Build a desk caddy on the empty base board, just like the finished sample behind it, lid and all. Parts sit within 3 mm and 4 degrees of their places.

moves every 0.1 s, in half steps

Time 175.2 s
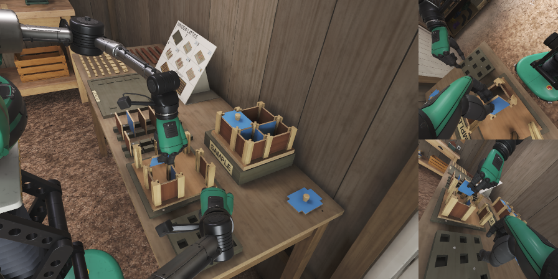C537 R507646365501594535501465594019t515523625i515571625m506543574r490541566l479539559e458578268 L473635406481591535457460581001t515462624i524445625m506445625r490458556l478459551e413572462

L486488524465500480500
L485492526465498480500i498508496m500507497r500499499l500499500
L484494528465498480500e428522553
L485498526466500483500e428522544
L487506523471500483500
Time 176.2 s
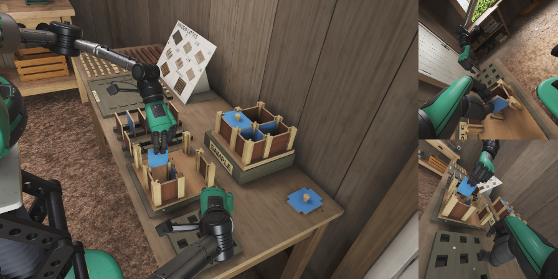C537 R507646365501594535501465594019t515523625i515571625m506543574r490541566l479539559e458578268 L469635413502600498452503588001t515461624i524446625m507445626r490457556l478458551e388582479

hold
hold
L498516499502498497500
L499534497504496493500
L499554497
L498564499
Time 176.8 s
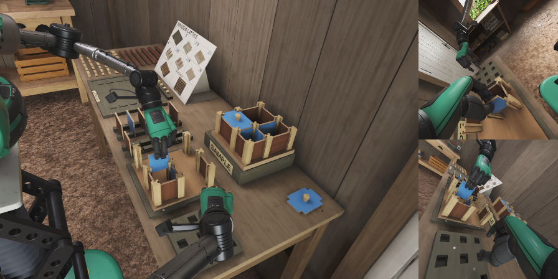C537 R507646366501594535501465594019t515523625i515571625m506543574r490541566l479539559e458578268 L469642413505600500451502587001t515461624i524446625m507445626r490457556l478458551e387584478

L498564499
L500552500
L500534500i498507498
L500522500t501490497i499505499m499506498
L500510500t500497499i500502499m500502499
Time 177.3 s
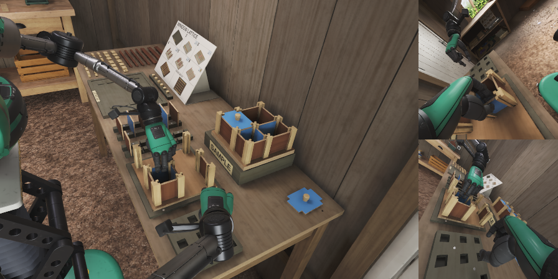C537 R507646366501594535501465594019t515523625i515571625m506543574r490541566l479539559e458578268 L469654413504600500451502587002t515462624i523445625m507445626r490457556l478458551e387589476

Lt500501500i500500499m500499500
Lt500501500i500499500
Lt500501500i500498500m500498500
Lt500502500i500497500m500497500
Lt500505500i500494500m500493500r500501501l500501501
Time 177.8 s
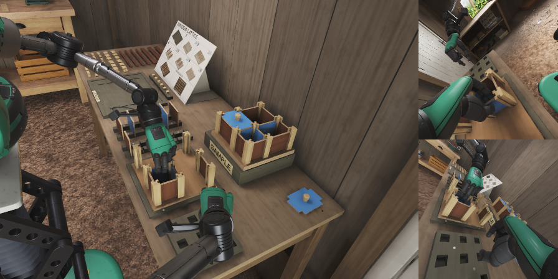C537 R507646366501594535501465594019t515523625i515571625m506543574r490541566l479539559e458578268 L469654412504600500451502587008t514465624i524442625m507442626r490457556l478458551e387590476

Lt500505500r500501502l500500503
Li500496500m500496499r500502506l500501504
Lt501502500r500501504l501503504
Ll501502505
Lr500500502
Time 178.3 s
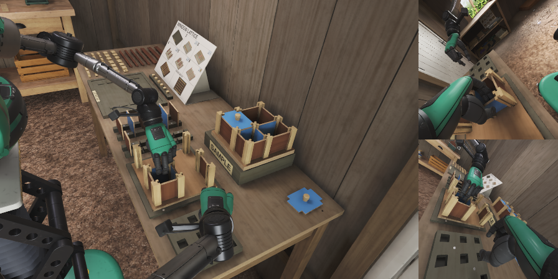C537 R507646366501594535501465594019t515523625i515571625m506543574r490541566l479539559e458578268 L469654412505600500451502587017t515469624i524437625m507437625r490459561l478461557e387590476

L500498500
L500492500r500500502l501500502e502490504
L500482500r500500502
L500462500r500500502
L499448502500498500500r500500502
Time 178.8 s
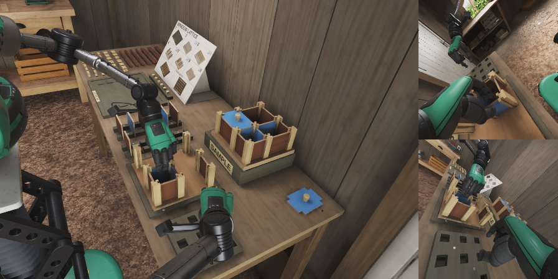C537 R507646366501594535501465594019t515523625i515571625m506543574r490541566l479539559e458578268 L469649412505600500451502587018t515469624i524437625m507437625r490459564l479461560e387587477

L491450511500484500500
L481466521502470501500r500500501
L472482528501464503500
L469492533499462502500
L468498535499462502500
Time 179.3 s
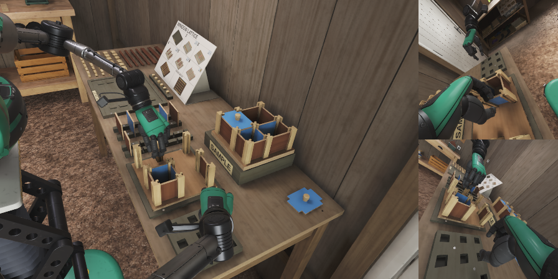C537 R507646366501594535501465594019t515523625i515571625m506543574r490541566l479539559e458578268 L463642419504600501429502570018t515469624i524437625m507437625r490459565l479461560e378583482

L468500535500462500500
L468502535500462500500
L468502535499462502500
L468502535499462502500
L470504536501462503500e458490508
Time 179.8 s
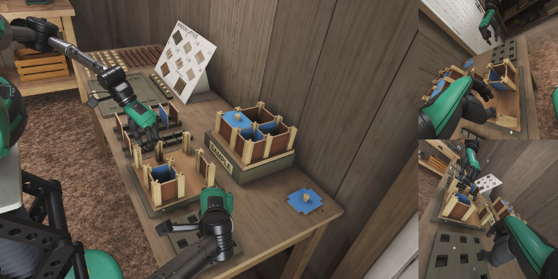C537 R507646366501594535501465594019t515523625i515571625m506543574r490541566l479539559e458578268 L455643428503600502410502543018t515469624i524437625m507437625r490459565l479461560e365582486

L470504536499464502500
L470504536499464502500
L468504535499462502500
L469502533499462502500
L468502535499462502500
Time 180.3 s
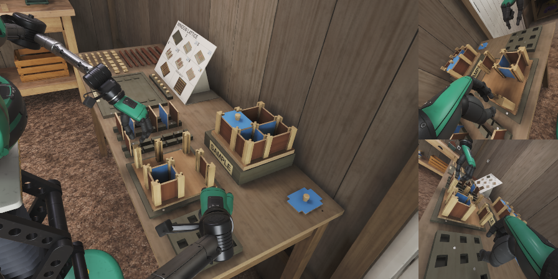C537 R507646366501594535501465594019t515523625i515571625m506543574r490541566l479539559e458578268 L447644437501600501401501510018t515469624i524437625m507437625r490459565l479461560e354580487

L468504535499462502500
L470504536500462500500
L468504535500462500500
L468506535501462503500
L469506533499464502500
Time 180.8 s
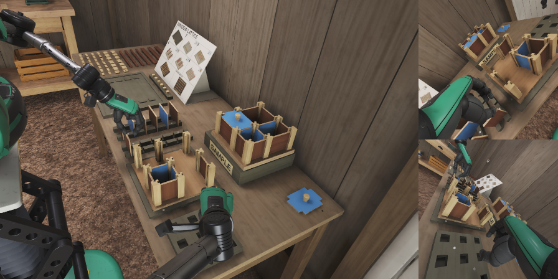C537 R507646366501594535501465594019t515523625i515571625m506543574r490541566l479539559e458578268 L439645447500600501403500476018t515469624i524437625m507437625r490459565l479461560e346579487

L472508532499466502500
L474512529499468502500
L483516522500472500500
L489518512500480500500
L495518504500488500500
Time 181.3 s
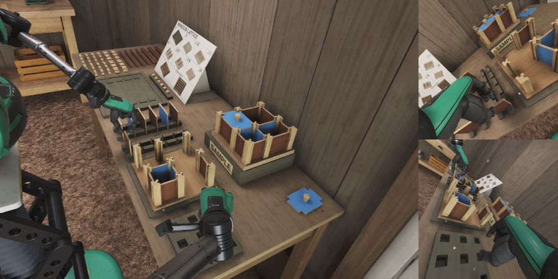C537 R507646366501594535501465594019t515523625i515571625m506543574r490541566l479539559e458578268 L434648452500600500411500454018t515469624i524437625m507437625r490459565l479461560e342578486

L499514502
L500508500
L500502500
hold
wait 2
L499510502502500501500
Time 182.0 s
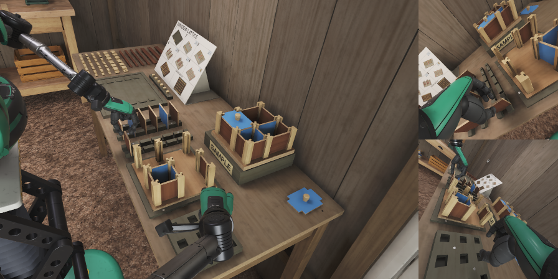C537 R507646366501594535501465594019t515523625i515571625m506543574r490541566l479539559e458578268 L434650452500600500412500453018t515469624i524437625m507437625r490459565l479461560e343580486

L499522502502498501500
L499528502
L500526500
L500518500
L500510500
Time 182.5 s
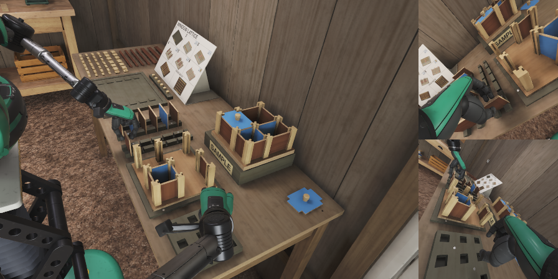C537 R507646366501594535501465594019t515523625i515571625m506543574r490541566l479539559e458578268 L434656453499600501412500452018t515469624i524437625m507437625r490459565l479461560e344582485

L500504500
hold
hold
Lt500495500i500503500m500505500
hold
Lt500495500i500503500m500505500
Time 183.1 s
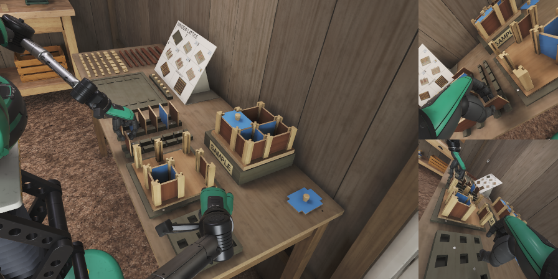C537 R507646366501594535501465594019t515523625i515571625m506543574r490541566l479539559e458578268 L434657453499600501412500452010t515465624i524440625m507441625r490459565l479461560e344582485

Lt500495500i500504500m500505500
Lt500496500m500505500
Lt500495500i500504500m500505500
Lt499500500i500504501m499500500
Lt500500499i500504500
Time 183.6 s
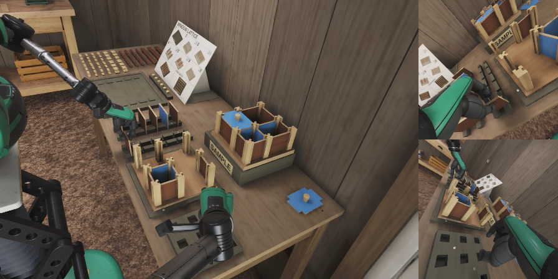C537 R507646365501594535501465594019t515523625i515571625m506543574r490541566l479539559e458578268 L434656453499600501412500452004t515463625i524444626m506444626r490459565l479461560e344582485

Lt500494498i500501499m499503498
Lt501487497i499502498m500506498r500500499l500500498
Lt502483495i499504498m500508497r500500497l500500497
Lt502483494i498507497m500509496
L500496500r500500497l501500497
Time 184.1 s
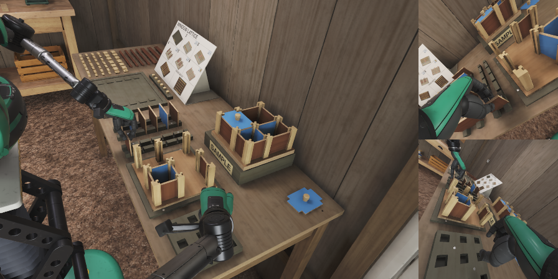C537 R507646366501594535501465594019t515523625i515571625m506543574r490541566l479539559e458578268 L434657453499600501412500452001t516460625i524444625m507445626r490459563l479461557e344582485

L500492500t501485495r500500497
L500482500l501499498
L500470500r500500497l500500498
L499462502499508502500
L502460501498520508500i499506498r500499497l500500498
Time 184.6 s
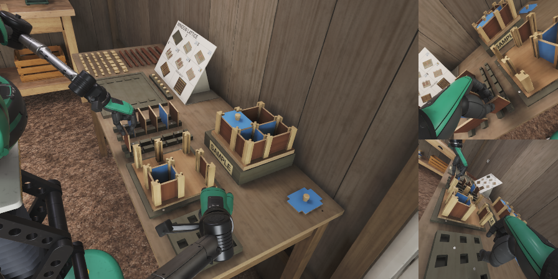C537 R507646366501594535501465594019t515523625i515571625m506543574r490541566l479539559e458578268 L434650453498600501410499456001t515461625i523445625m507445626r491460559l479461554e343580486

L504462500495530513500
L507464495497536514500e506470510
L511466493497536514500r499499499l500499499e514478508
L516468488497534514500
L521470484497534514500
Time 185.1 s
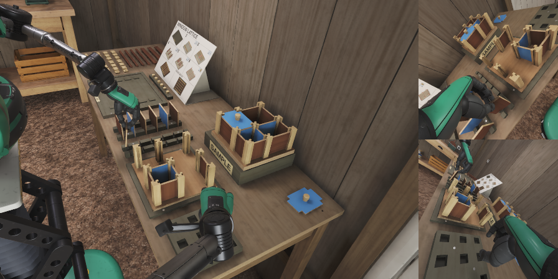C537 R507646366501594535501465594019t515523625i515571625m506543574r490541566l479539559e458578268 L436641451485599500402486484001t515461625i523444625m507445626r490458557l479460552e345574487

L521474480499536513500t502484494r500499499l500499499
L524478479501536514500
L525480477501536514500
L526482475501536514500
L527486474504534514500
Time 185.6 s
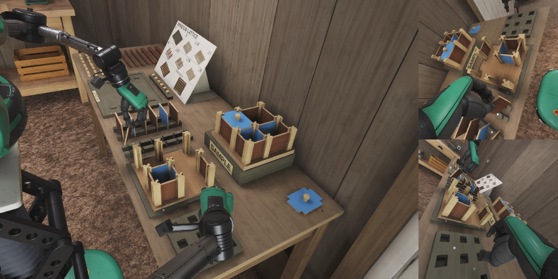C537 R507646366501594535501465594019t515523625i515571625m506543574r490541566l479539559e458578268 L442636445474596507405473516001t516461625i523444625m507445626r490457556l478459551e357576488

L527488474504534514500
L527488474505534512500
L527488474506534513500
L527488474506536513500
L527488474506536513500
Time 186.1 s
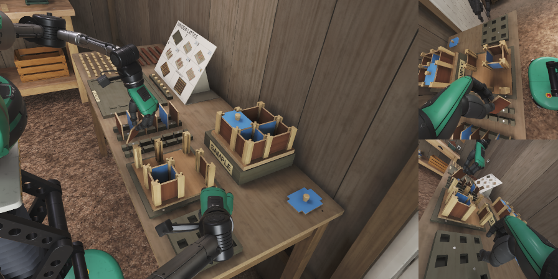C537 R507646366501594535501465594019t515523625i515571625m506543574r490541566l479539559e458578268 L449633439467592521418461542001t516461625i523444625m507445626r490457556l478459551e373578485

L528488472507534511500
L526490471508534509500
L525490473510534510500e560490479
L525490473510534510500
L526492471511536509500m498510495
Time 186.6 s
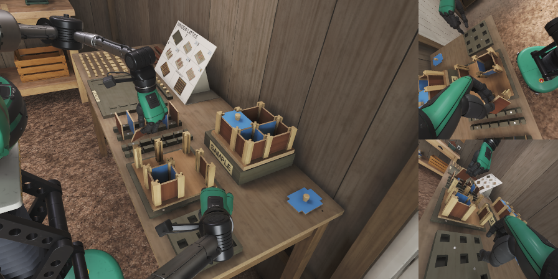C537 R507646366501594535501465594019t515523625i515571625m506543574r490541566l479539559e458578268 L456630432467586539439449561001t516461625i523444625m507445626r490457556l478459551e390577480

L524494470509534508500
L522498473510532506500
L518504480510528506500
L512508486507522504500m500508496
L505512491505514503500
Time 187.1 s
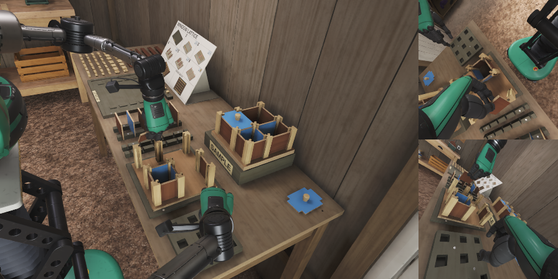C537 R507646365501594535501465594019t515523625i515571625m506543574r490541566l479539559e458578268 L461631427474581553458441569001t516461625i523444625m506446625r490457556l478459551e401576473

L502514497
L501510498
L500506500
hold
hold
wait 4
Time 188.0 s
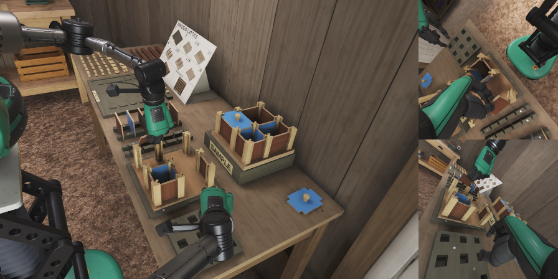C537 R507646366501594535501465594019t515523625i515571625m506543574r490541566l479539559e458578268 L461633427475580554459441569001t516461625i523444625m507446625r490457556l478459551e401577472

L500494496496510502500
L502492489494518506500
L501496491496516507500
L500502496499508502500
L498506499
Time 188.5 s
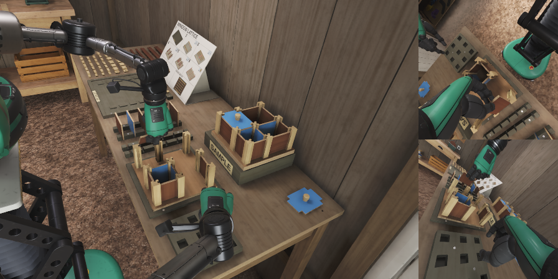C537 R507646365501594535501465594019t515523625i515571625m506543574r490541566l479539559e458578268 L461632426478581554468441574001t516461625i523444625m507446625r490457556l478459551e403577471

L497508498502500497500
L495506497
L495502497500498500500
L498502499498498503500
L503502502496498507500
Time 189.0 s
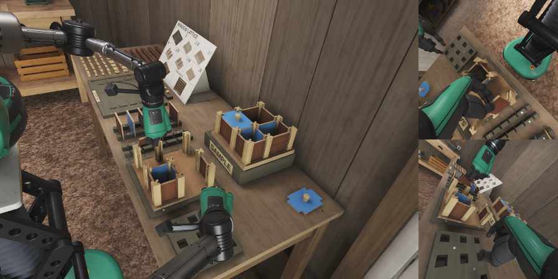C537 R507646366501594535501465594019t515523625i515571625m506543574r490541566l479539559e458578268 L460634425478581554467441574001t516461625i523444625m507446625r490457556l478459551e402578471

L508504502495498509500
L508502502493500508500
L505500503493502505500
L500498504493502500500
L495496509490500494500
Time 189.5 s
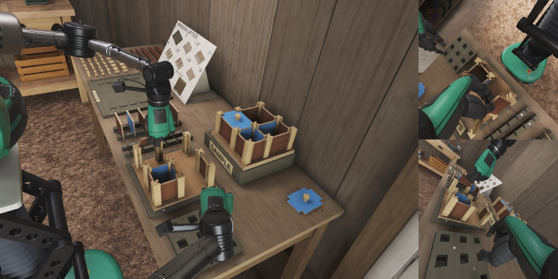C537 R507646365501594535501465594019t515523625i515571625m506543574r490541566l479539559e458578268 L462634426474582550470444577001t516461625i523444625m507446625r490457556l478459551e403578470

L492492514481500489500
L489488519474500485500t500485494i499506498m499509495
L486486524469500482500e435504541
L484488528467500481500
L484490528465500480500
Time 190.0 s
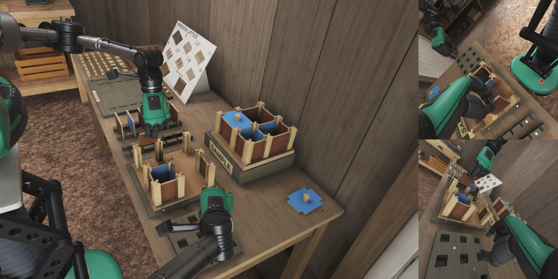C537 R507646366501594535501465594019t515523625i515571625m506543574r490541566l479539559e458578268 L459632430486594529464467588001t516461625i524444625m507446625r490457556l478459551e389580479

L484494528465500480500
L484498528465500480500
L486506524470500485500
L489514519476500489500
L496512511488500493500
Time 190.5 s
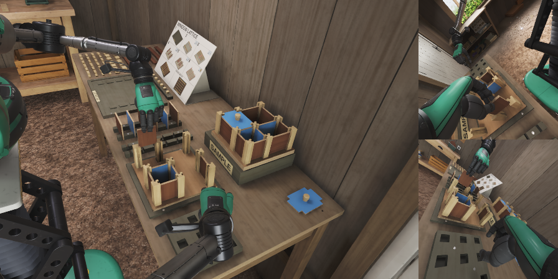C537 R507646366501594535501465594019t515523625i515571625m506543574r490541566l479539559e458578268 L456633435501600502462498592001t516461625i524444625m507446625r490457556l478459551e371584484

hold
hold
hold
hold
hold
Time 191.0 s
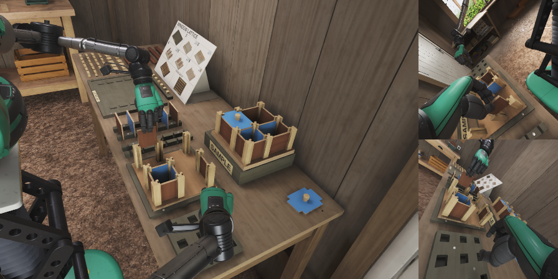C537 R507646365501594535501465594019t515523625i515571625m506543574r490541566l479539559e458578268 L456633436502600501462500592001t516461625i524444625m507446625r490457556l478459551e370584484

L497514501497498501500
L497532501496498502500
L498554499496500502500
L499564497
L498562499
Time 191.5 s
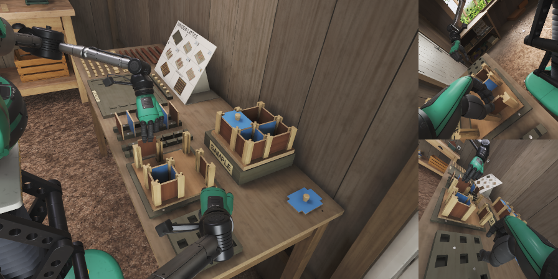C537 R507646366501594535501465594019t515523625i515571625m506543574r490541566l479539559e458578268 L456645436500600498462502592001t516461625i524444625m507446625r490457556l478459551e370588483

L500550500e501510494
L500534500
L500520500t500488496i500504498m499506497
L498510499t500496499i500501500m500502499
Lt500501500i500499500m500499500
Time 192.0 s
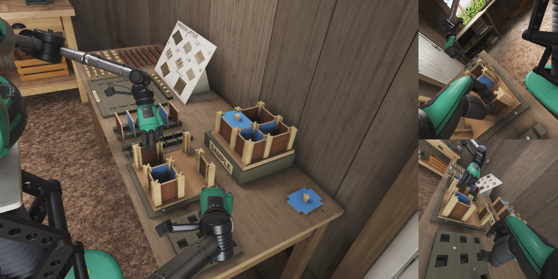C537 R507646366501594535501465594019t515523625i515571625m506543574r490541566l479539559e458578268 L456652436500600499462502592003t516462625i524443625m507445625r490457556l478459551e370590482

Lt500501500i499499500m500499500
Lt500502500i500498500m500498500
Lt500502500i500497500m500498500
L500500500t500506500i500494500m500494500r500501501l500501501
Lm500493500r500503503l501502503
